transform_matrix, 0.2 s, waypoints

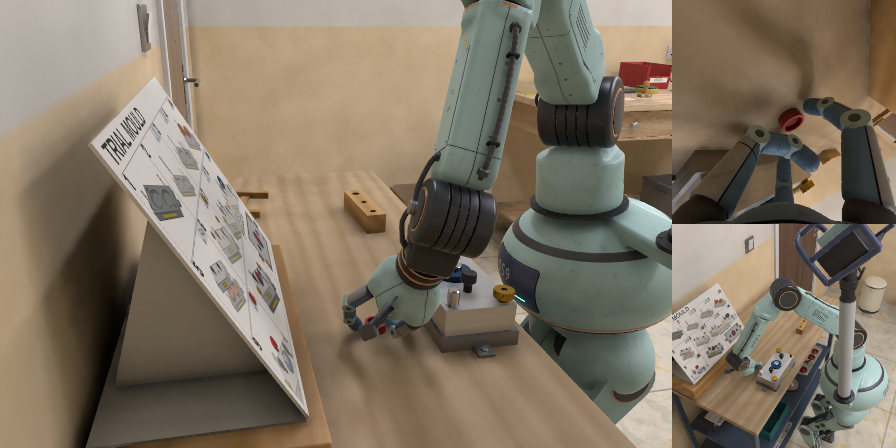R 375 215 11, 14 -52 -84, 23 -81 54, 46, tips 0 27 99, 29 17 147, -29 17 147. Base. Camera 562 871 428, -17 -92 -36, -98 18 0
matrix: 0.963 0.229 0.142 0.375 0.269 -0.807 -0.525 0.215 -0.006 0.544 -0.839 0.011; gripper: 0.046; thumb: 0.000 0.027 0.099; index: 0.029 0.017 0.147; middle: -0.029 0.017 0.147
base: 0.000 0.000 0.000

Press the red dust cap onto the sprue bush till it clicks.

matrix: 0.963 0.230 0.143 0.375 0.270 -0.808 -0.523 0.215 -0.005 0.542 -0.840 0.009; thumb: 0.000 0.026 0.098; middle: -0.029 0.016 0.147
